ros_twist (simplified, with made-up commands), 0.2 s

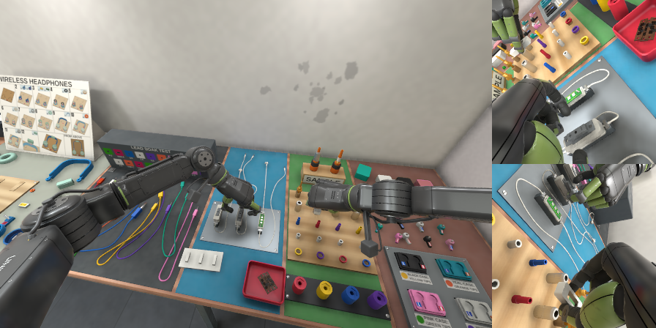R 487 -215 89, 47 -16 -87, 33 94 1, 6, tips 15 32 124, 16 60 126, 6 45 63, -10 43 56, -22 42 51. L 497 11 40, 0 -3 -100, 22 98 -3, 28, tips 16 -17 107, 16 -76 108, 7 -44 74, -10 -40 66, -22 -39 59. Base. Camera 119 -2 586, 74 -1 -67, -1 -100 0

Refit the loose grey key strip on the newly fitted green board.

right_twist: {linear: {x: 0.000, y: 0.000, z: 0.000}, angular: {x: 0.00, y: 0.00, z: 0.00}}
right_gripper: {position: 0.000}
right_thumb: {thumb_x: 0.000, thumb_y: 0.000, thumb_z: 0.000}
right_index: {index_x: 0.000, index_y: 0.000, index_z: 0.000}
right_middle: {middle_x: 0.000, middle_y: 0.000, middle_z: 0.000}
right_ring: {ring_x: 0.000, ring_y: 0.000, ring_z: 0.000}
right_little: {little_x: 0.000, little_y: 0.000, little_z: 0.000}
left_twist: {linear: {x: -0.004, y: -0.011, z: -0.017}, angular: {x: 0.00, y: 0.00, z: -0.08}}
left_gripper: {position: 0.011}
left_thumb: {thumb_x: 0.005, thumb_y: -0.053, thumb_z: -0.001}
left_index: {index_x: 0.005, index_y: 0.037, index_z: 0.000}
left_middle: {middle_x: 0.000, middle_y: 0.000, middle_z: 0.000}
left_ring: {ring_x: 0.000, ring_y: 0.000, ring_z: 0.000}
left_little: {little_x: 0.000, little_y: 0.000, little_z: 0.000}
cmd_vel: {linear: {x: 0.000, y: 0.000}, angular: {z: 0.00}}
